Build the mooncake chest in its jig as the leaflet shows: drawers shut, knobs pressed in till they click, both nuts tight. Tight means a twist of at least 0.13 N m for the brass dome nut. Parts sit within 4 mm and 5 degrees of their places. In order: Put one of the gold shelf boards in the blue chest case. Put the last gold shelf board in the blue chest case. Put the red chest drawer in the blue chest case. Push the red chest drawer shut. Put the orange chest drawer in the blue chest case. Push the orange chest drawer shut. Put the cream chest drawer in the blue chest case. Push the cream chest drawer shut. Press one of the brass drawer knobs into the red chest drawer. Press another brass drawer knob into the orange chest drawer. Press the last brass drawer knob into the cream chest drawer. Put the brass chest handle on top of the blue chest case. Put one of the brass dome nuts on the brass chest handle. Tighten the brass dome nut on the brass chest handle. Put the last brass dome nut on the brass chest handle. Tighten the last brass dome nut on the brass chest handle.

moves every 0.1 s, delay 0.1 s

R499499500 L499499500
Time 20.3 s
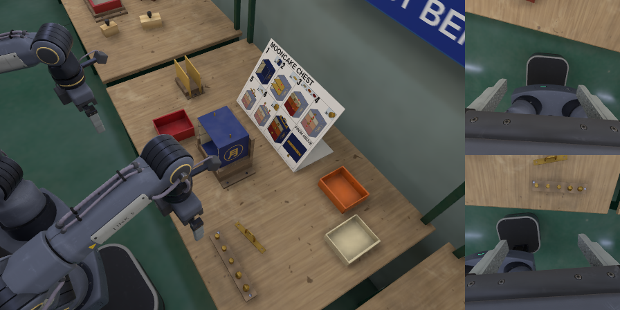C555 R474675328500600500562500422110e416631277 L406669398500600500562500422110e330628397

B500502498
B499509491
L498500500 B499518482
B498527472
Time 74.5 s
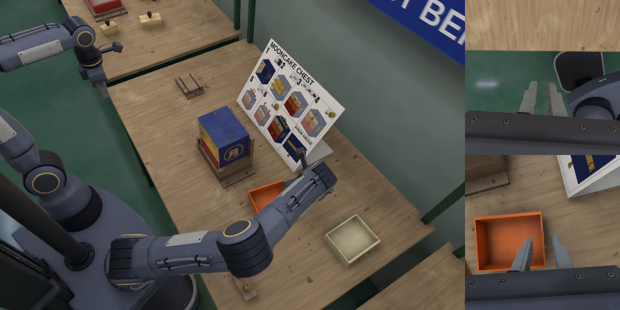C555 R551738383489595531594500534030e507660310 L397695448500600500543501410016e338630397

R496494507481500493500
R496493508481500492500
R496493507481500492500
R496494507481500493500
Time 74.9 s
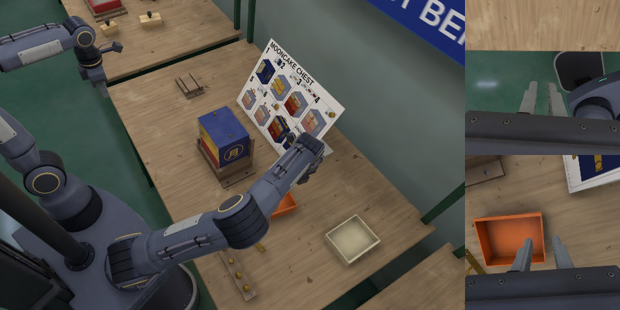C555 R550735386499600505594499534030e505659324 L397695448500600500543501410016e337630396

R496498507481500493500
R496508506483500493500
R497521505487500495500
R498524503491500497500
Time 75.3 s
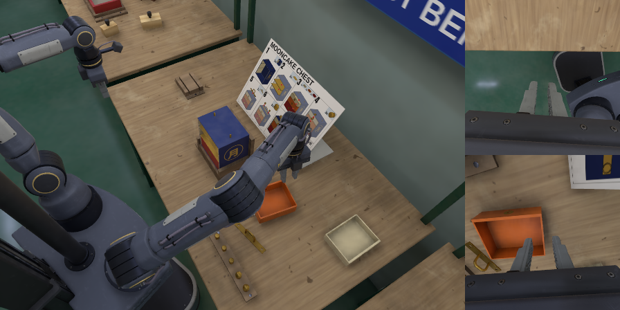C555 R549736389508598479594499535030e504662338 L397695448500600500543500410016e337630396

R499513501
hold
hold
hold
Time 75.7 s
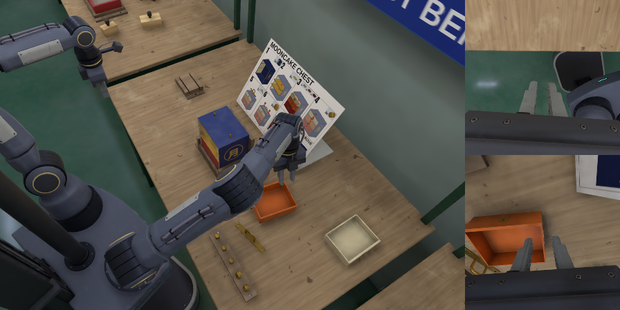C555 R549742390510596474594500534030e505664340 L397695448500600500543500410016e337630396

R500511499
R500522498
R500526497
R500519498
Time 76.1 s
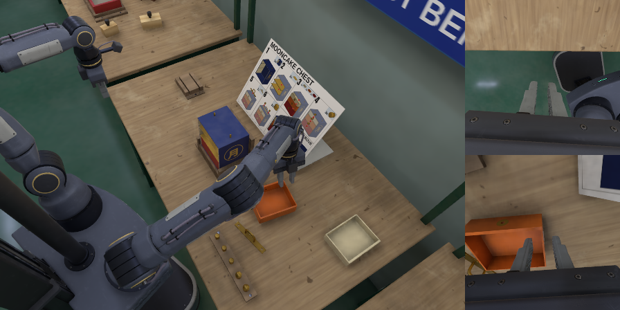C555 R549747390510596474594500535030e506666341 L397695448500600500543500410016e337630396

R499510499
hold
hold
R499499500501500499470
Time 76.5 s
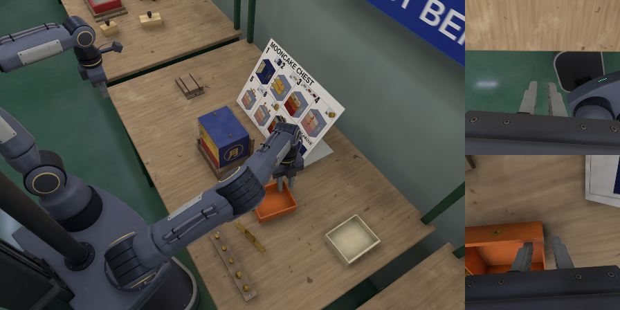C555 R549751390510596474594500535030e506667341 L397695448500600500543500410016e337630396

hold
R500499499500500500500
hold
hold
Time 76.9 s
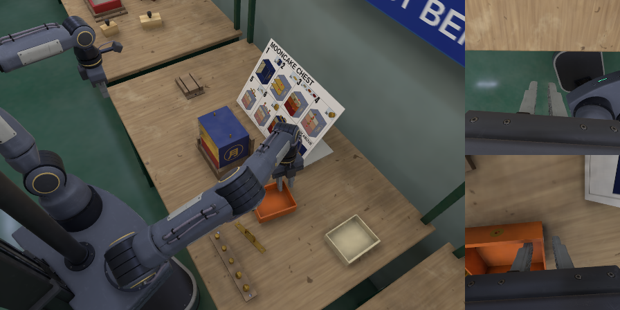C555 R549751390510596474594500535028e506667341 L397695448500600500543500410016e337630396

hold
hold
hold
R499497500
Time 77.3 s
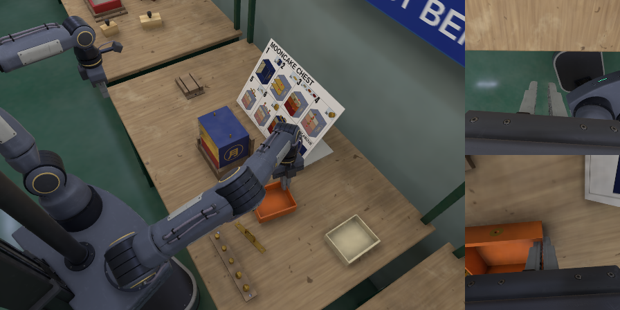C555 R549751390510596474594500535002e506667341 L397695448500600500543500410016e337630396

R498487499
R496475498500499500500
R486463495500495500500
R475458492500490500500e487471480
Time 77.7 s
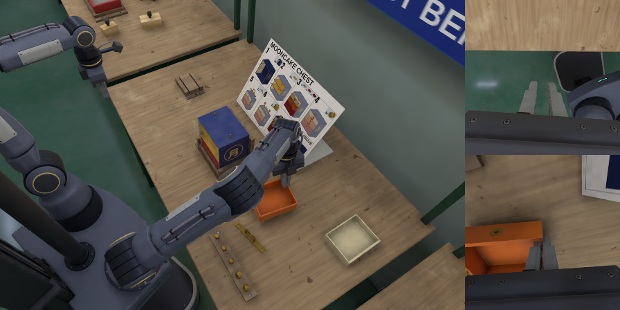C555 R547743389511596475593499537002e504662339 L397695448500600500543500410016e337630396

R464462488500485500500
R457471486499482500500
R454480485499481501500
R453484486499481501500
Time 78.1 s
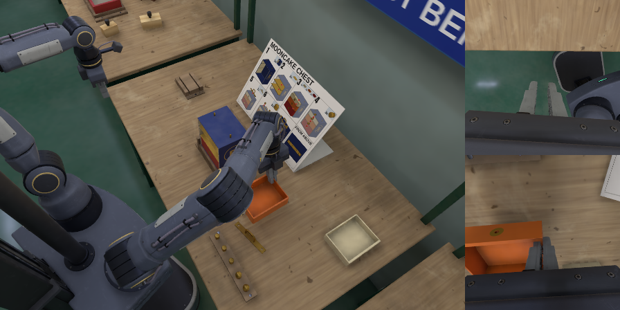C555 R531730384517596478581499558002e496648327 L397695448500600500543500410016e337630396

R453487486500480501500
R452489487500480500500
R454491489500481500500
R454492493499480501500
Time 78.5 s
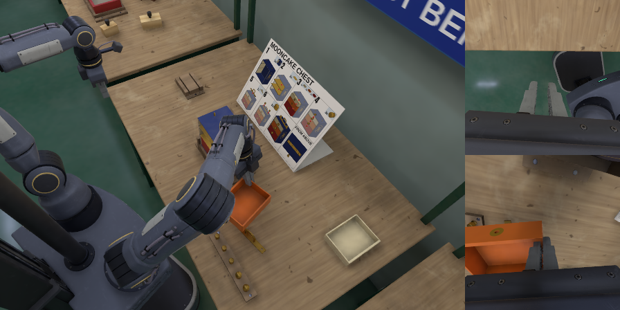C555 R512726380523596484562498578002e486639318 L397695448500600500543500410016e338630397

R457493497499481501500
R457493500499481501500
R457494504500480500500
R458494507500480500500
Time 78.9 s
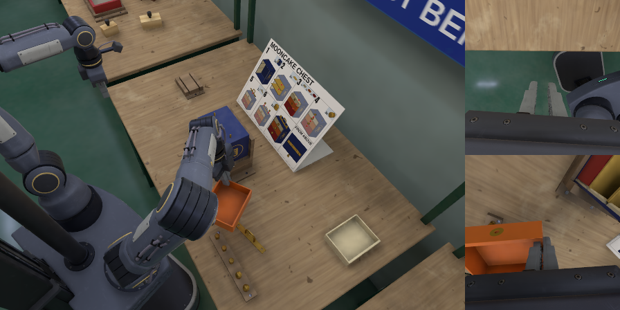C555 R494723380526596490538499593002e480635314 L397695448500600500543500410016e338630397

R460495512500480500500
R462496516500481501500e503502511
R462497520500481501500
R464497522499481500500
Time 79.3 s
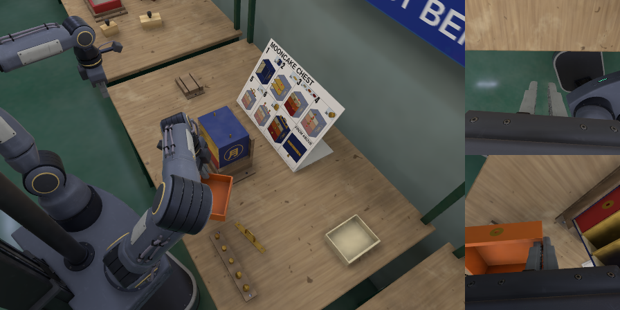C555 R478722387528596498511499599002e480635318 L397695448500600500543500410016e338630397

R465497526500480500500
R464498529500480500500
R466499532500480500500
R467500533500481500500
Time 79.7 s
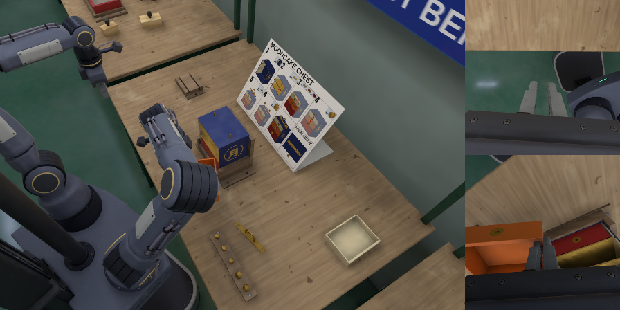C555 R464721399528596505483500598002e481638330 L397695448500600500543500410016e338630397

R469501535500481500500
R471502536501481500500
R480506535501482500500
R488509533500485500500
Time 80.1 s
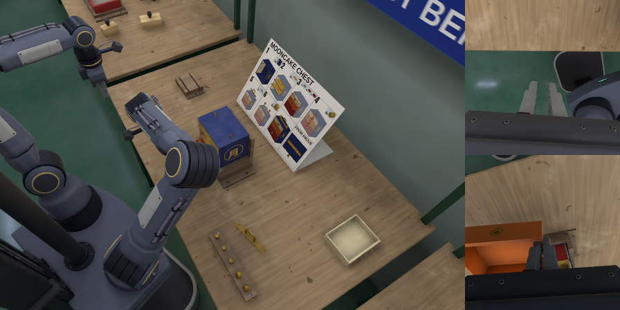C555 R453723414525596512457500590002e481643345 L397695448500600500543500410016e338630397

R496507521500491500500
R499502508
hold
hold
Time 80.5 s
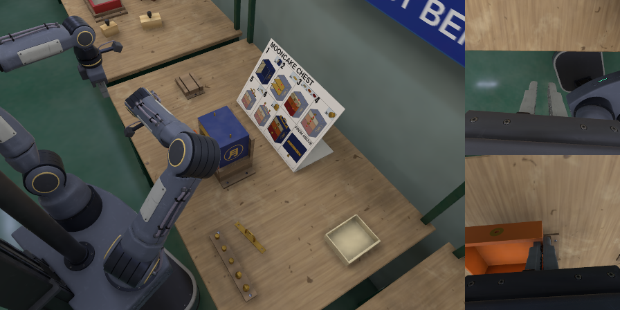C555 R452725420524596514450500587002e481646350 L397695448500600500543500410016e337630396

hold
R500499498
R500499497
R501499497
hold
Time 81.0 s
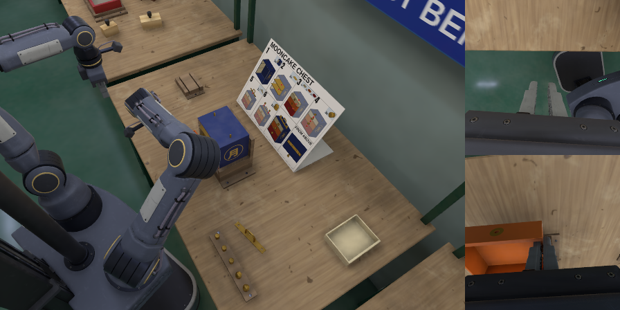C555 R452725419524596514450500587002e481645350 L397695448500600500543500410016e337630396

R500499498
hold
hold
R503498501e504504501
R507498503e506505501
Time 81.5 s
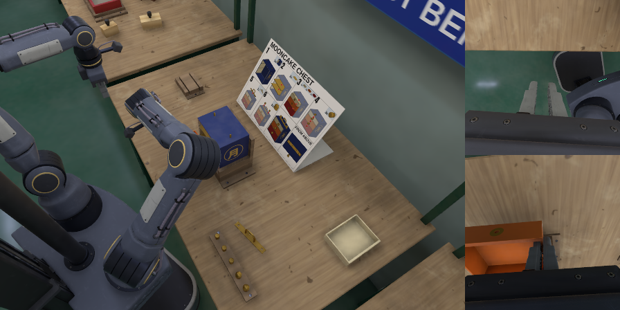C555 R452725419524596514450500587002e482646350 L397695448500600500543500410016e338630397

R510499505e505504501
R510499505
R511499506
R513499507
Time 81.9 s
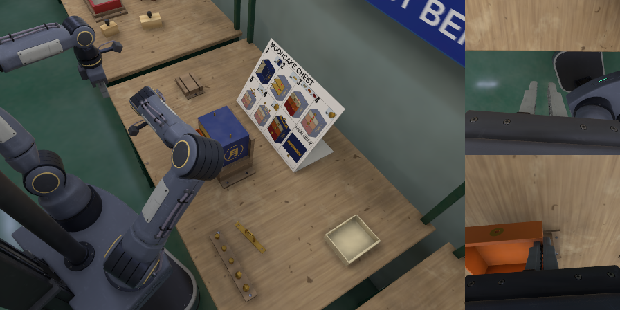C555 R456724421524596514450500587002e483647350 L397695448500600500543500410016e337630396

R516500508
R518499509500500500500
R518499509
R518499509
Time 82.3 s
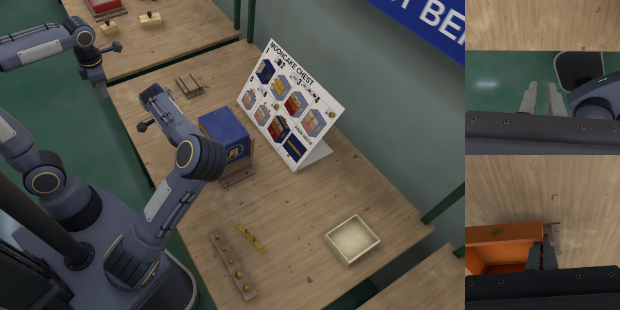C555 R463724425524596514450500587002e485649350 L397695448500600500543500410016e337630396

R517500509
R517500509500500500515
R511499505500500500514
hold
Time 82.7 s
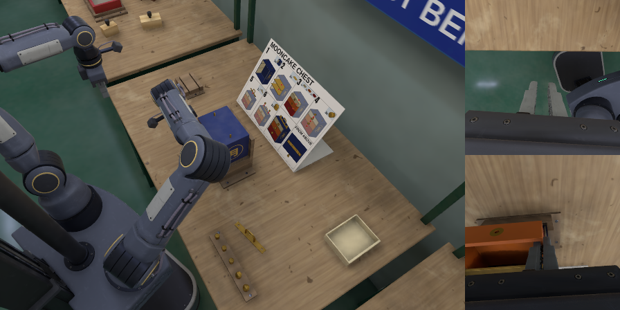C555 R470725429524596514450500587002e487651351 L397695448500600500543500410016e337630396

R500499499
hold
hold
R499498499
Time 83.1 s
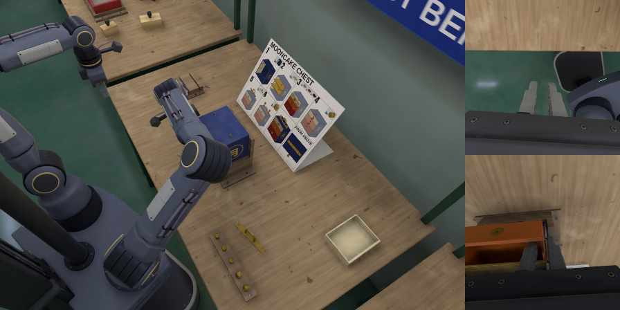C555 R470725429524596514450500587016e487651351 L397695448500600500543500410016e337630396

R498487498
R496476495501500499500
R494478486504500494500
R492487478507500488500
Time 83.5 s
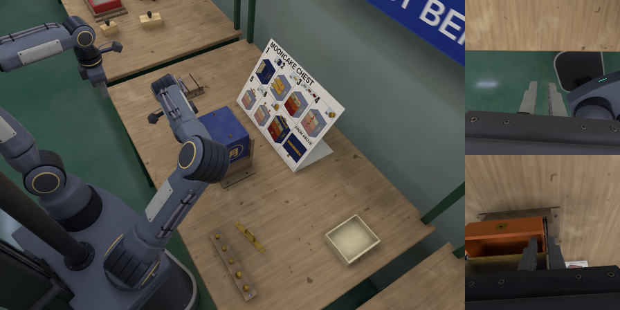C555 R469718427527595516450500587016e485647348 L397695448500600500543500410016e337630396

R492495473509500485500
R492499473509500485500e488484482
R493506474508500486500
R494513478507500488500
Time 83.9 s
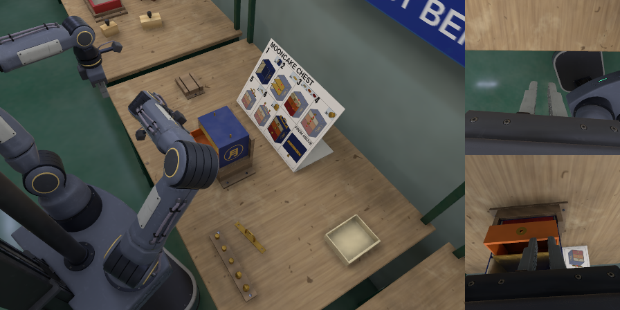C555 R466718417546585527450500587016e479640340 L397695448500600500543500410016e338630397

R501522489504500493500
R508525500
R515518507
R519507510
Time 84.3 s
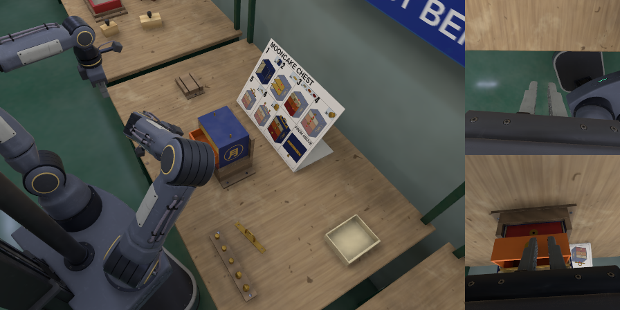C555 R468726416551581529450500587016e479641343 L397695448500600500543500410016e338630397

R521500511
R519499511
R516499509
R512499506
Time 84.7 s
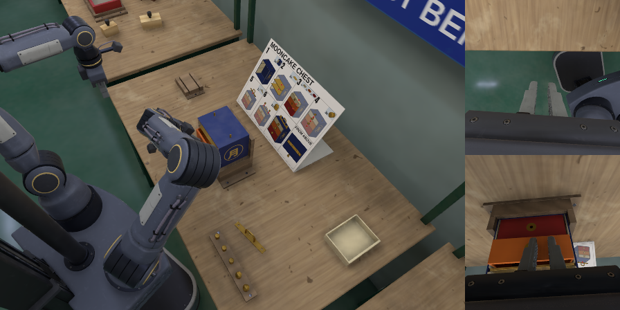C555 R476727420551581529450500587016e482643344 L397695448500600500543500410016e338630397

R507499503
R505499501
hold
hold
R503499500
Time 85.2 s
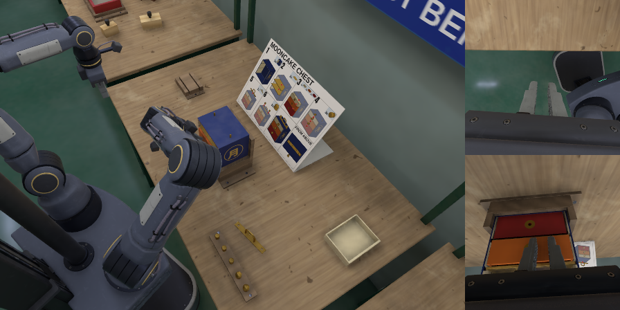C555 R477727421550581529450500586016e482643343 L396695448500600500543500410016e338630397

R502499499
R502498498
hold
R503498499
R504499500
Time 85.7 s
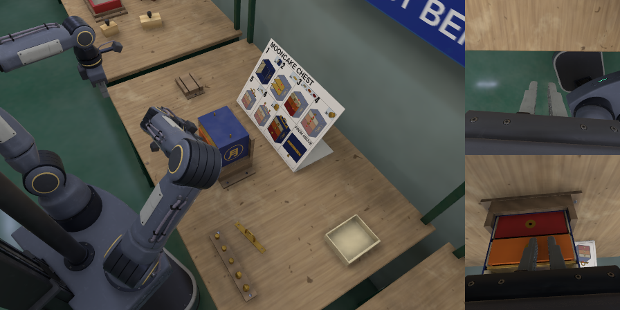C555 R477726420551581529450500586016e482643343 L397695448500600500543500410016e338630397

R505499501
R505500501
hold
R502499500
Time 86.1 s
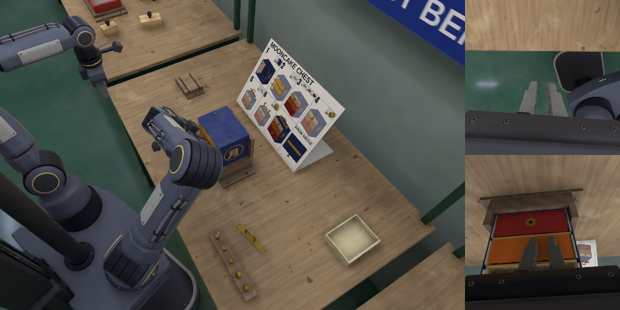C555 R478727421551581529450500587016e483643343 L397695448500600500543500410016e338630397

hold
hold
R489496491501501499514
R479493481501502500500e494493494
R484488468501507504500
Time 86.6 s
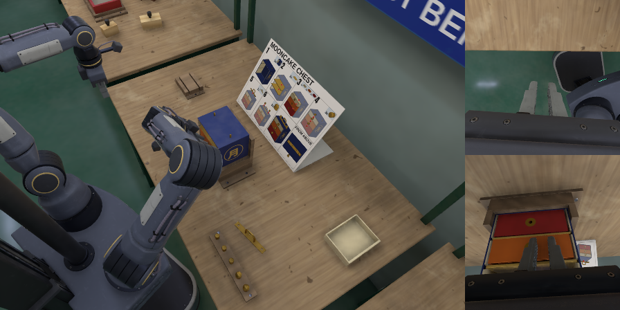C555 R476726419551581529451500587016e481642342 L397695448500600500543500410016e338630397

R501485460502513507500
R516488458502517509500
R524494460502518509500
R529499463502519510500
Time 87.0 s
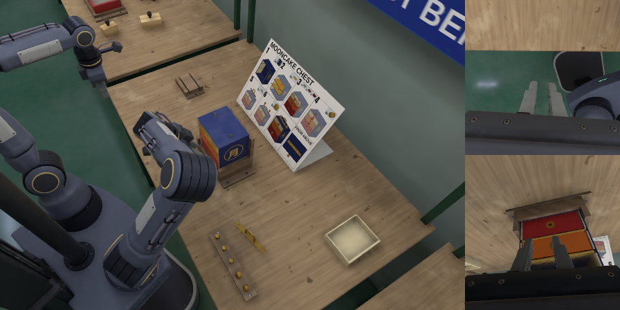C555 R477721404548585522467493594030e480636326 L397695448500600500543500410016e338630397

R531501465502519510500
R535502464502519510500
R536503465502518509500
R540504464502518509500
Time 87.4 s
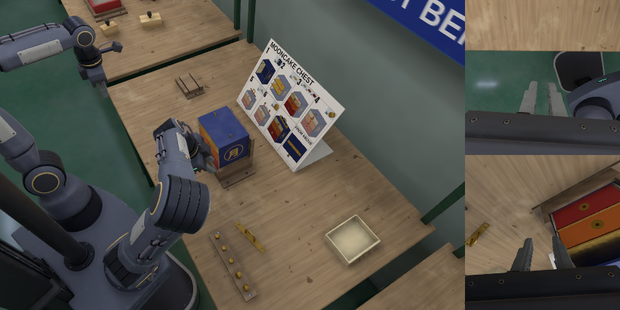C555 R490722390541590514495487599030e476633311 L397695448500600500543500410016e338630397

R543504464502518509500
R545504465502517509500
R547505466502517508500
R546505467502516508500
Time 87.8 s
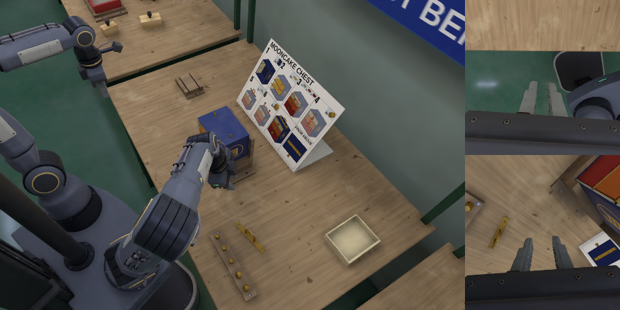C555 R508724375531595508521485597030e473633303 L397695448500600500543500410016e338630397

R548505467501516508500
R548505468501515507500
R549506469502515507500
R549506470502514506500e520512497
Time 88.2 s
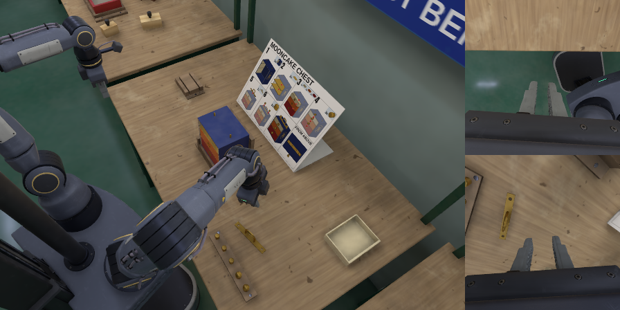C555 R528726362521598504544487589030e477635301 L397695448500600500543500410016e338630397

R548506471501513506500
R550506471501513506500
R550506472502513506500
R550507471502513506500
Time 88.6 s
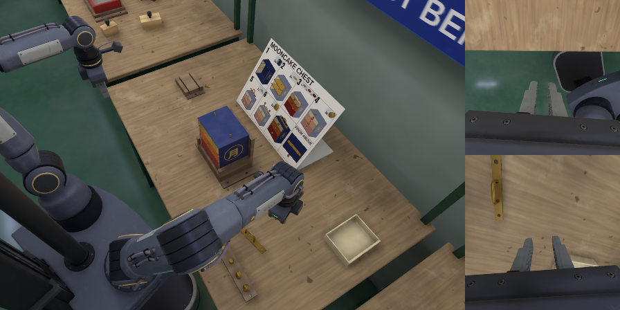C555 R548729350512599503561490579030e487642301 L397695448500600500543500410016e338630397

R549508472501512506500
R550509473501512506500
R549511474502512505500
R548514473502512505500
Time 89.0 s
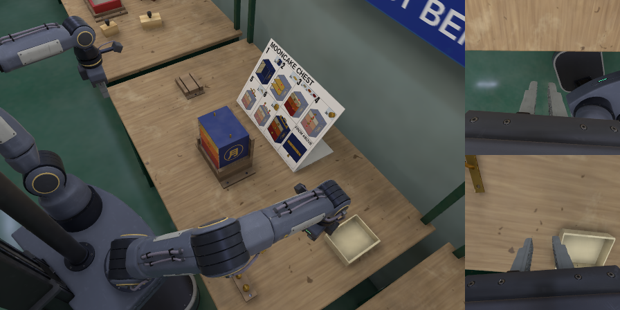C555 R569733338504600504574495566030e501654302 L397695448500600500543500410016e338630397

R546517474501512505500
R538522479501510504500
R527524485501507503500
R514516492500504501500
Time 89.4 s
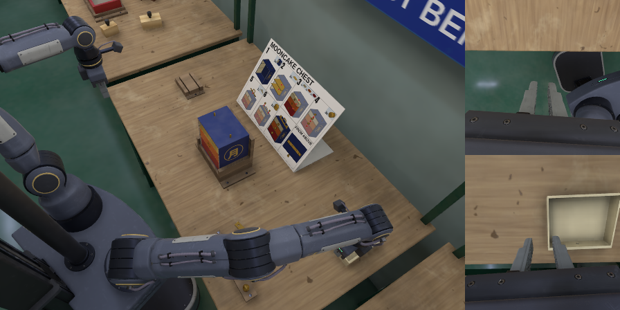C555 R586741329497600506584499554030e514672305 L397695448500600500543500410016e337630396

hold
hold
R499498500
R499501500
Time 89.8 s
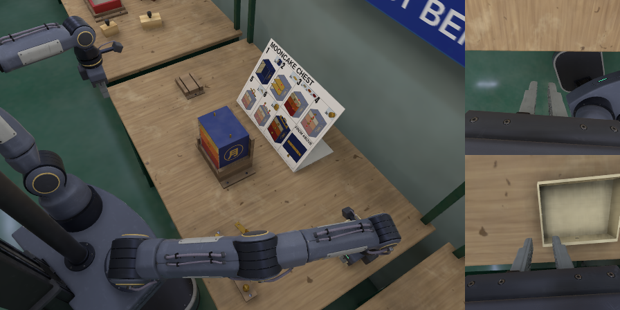C555 R588744327496600506585500552030e515675306 L397695447500600500543500410016e337630396

R499511500
R499520500
R499523500
R499519500
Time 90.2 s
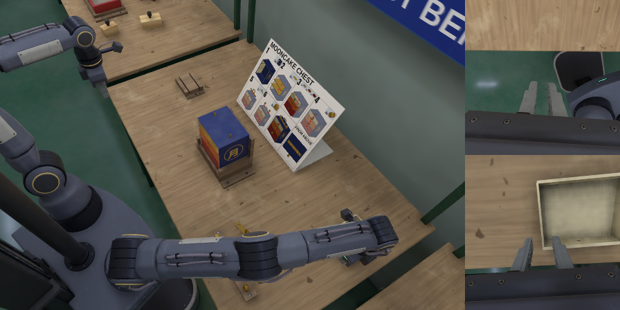C555 R589750327497600506585500552030e516677306 L397695447500600500543500410016e337630396

R498511500
hold
hold
R499498500500500500470
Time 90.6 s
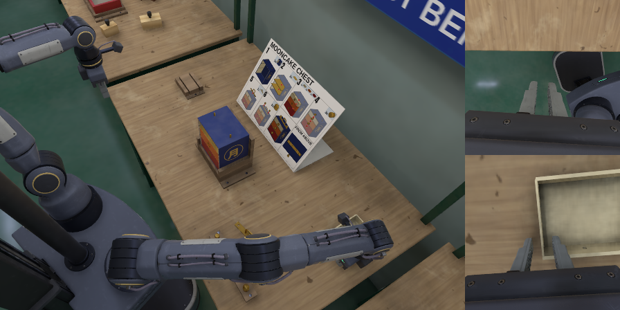C555 R588754328497600506585500552030e516678305 L397695447500600500543501410016e337630396

hold
hold
hold
hold
